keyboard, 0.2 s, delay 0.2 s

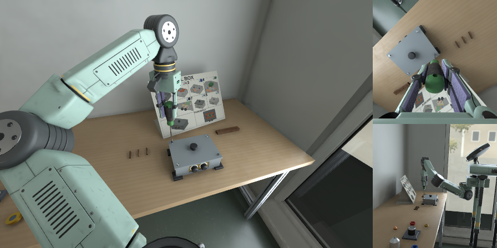R -65 261 413, 0 100 1, -93 0 36, 30. Base. Head -16 37. Camera 491, 0 61 79, 100 0 0

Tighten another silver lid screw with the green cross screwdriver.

> d40 r10 s14 q21 x30
